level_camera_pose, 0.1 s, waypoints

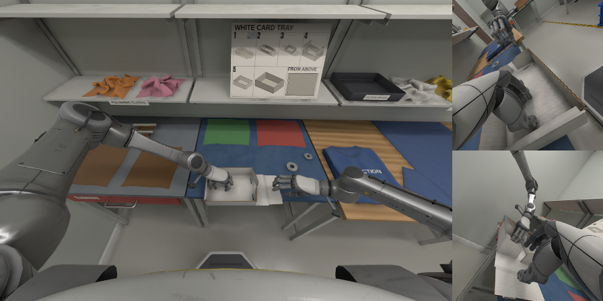R 240 625 287, -55 82 17, -78 -58 23, 53, tips 13 16 134, 25 85 136, 7 86 135, -11 86 132. L -28 689 333, 0 100 0, -100 0 0, 37, tips 14 -24 134, 24 -77 135, 6 -77 135, -11 -78 131. Base. Head 0 50. Camera 709, 0 77 64, 100 0 0
R560656322445582517422442523053t500500500i500500500m500500500r500500500 L493672333500600500400500500037t500500500i500500500m500500500r500500500 B500500500 E500500

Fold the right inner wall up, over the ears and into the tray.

R566664317435571526434430527053 L493675333500600500400500500038t500501500i500499500m500499501 E505499
